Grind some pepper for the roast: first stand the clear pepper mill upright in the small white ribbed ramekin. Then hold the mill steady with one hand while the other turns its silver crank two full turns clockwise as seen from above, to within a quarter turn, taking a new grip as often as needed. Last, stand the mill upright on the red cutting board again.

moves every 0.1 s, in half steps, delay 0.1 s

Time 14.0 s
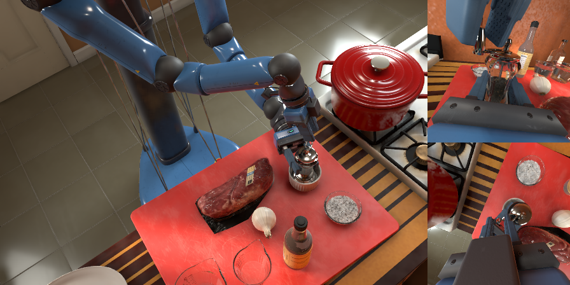C555 R540726405531594486459500409025e448690438 L536744389528500404404500472045e478721510

hold
R500500500500500500497
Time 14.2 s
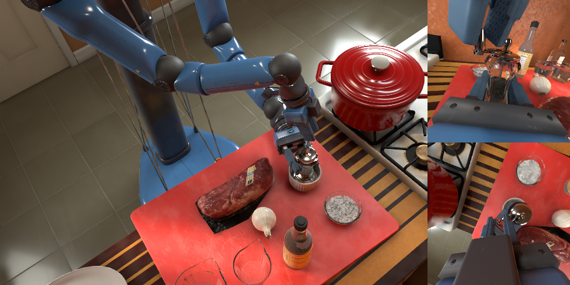C555 R540726405531594486459500409022e448690438 L536744389528500404404500472045e478721510

hold
R500498500500500500497
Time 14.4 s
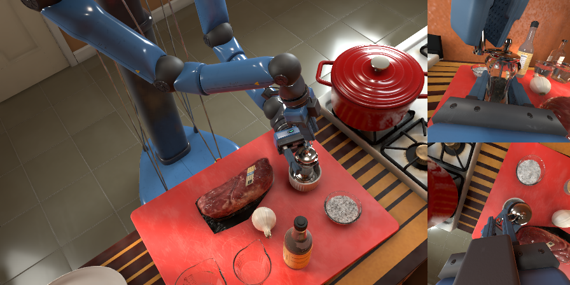C555 R540726405531594486459500409019e448690438 L536744389528500404404500472045e478721510

hold
R500500500500500500497
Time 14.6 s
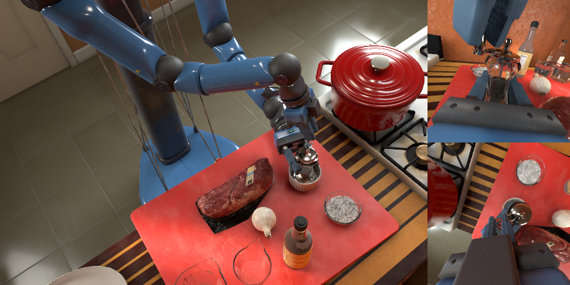C555 R540726405531594486459500409016e448690438 L536744389528500404404500472045e478721510

hold
R500500500500500500497
